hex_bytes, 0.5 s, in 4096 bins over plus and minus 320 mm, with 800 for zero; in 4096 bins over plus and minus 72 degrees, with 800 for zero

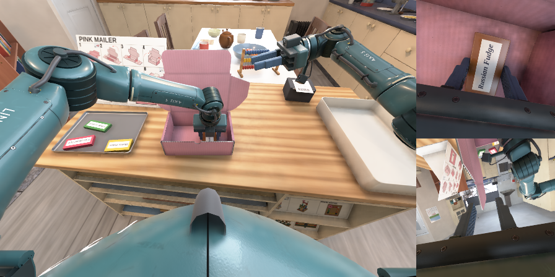R 148 197 487, -97 26 -2, 1 -2 -100, 35. L 6 454 419, -1 97 25, 100 1 0, 55. Base. Head 0 48. Camera 1273, 0 74 67, 100 0 0

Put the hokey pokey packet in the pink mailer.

800800800800800800AE18227FA7528017FD805683800800800800800
